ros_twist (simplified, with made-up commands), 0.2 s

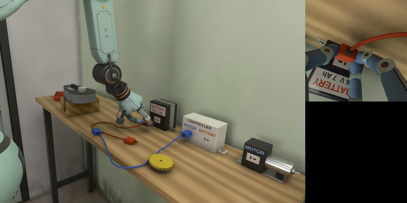R 500 -64 44, 63 -11 -77, 20 98 3, 14, tips 0 -35 146, 5 1 147, -5 1 147. Base. Camera -72 -582 335, 74 62 -26, 65 -76 5

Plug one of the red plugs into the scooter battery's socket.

twist: {linear: {x: 0.043, y: -0.006, z: -0.025}, angular: {x: -0.01, y: 0.00, z: 0.36}}
gripper: {position: 0.032}
thumb: {thumb_x: 0.000, thumb_y: 0.000, thumb_z: 0.000}
index: {index_x: 0.000, index_y: 0.000, index_z: 0.000}
middle: {middle_x: 0.000, middle_y: 0.000, middle_z: 0.000}
cmd_vel: {linear: {x: 0.000, y: 0.000}, angular: {z: 0.00}}
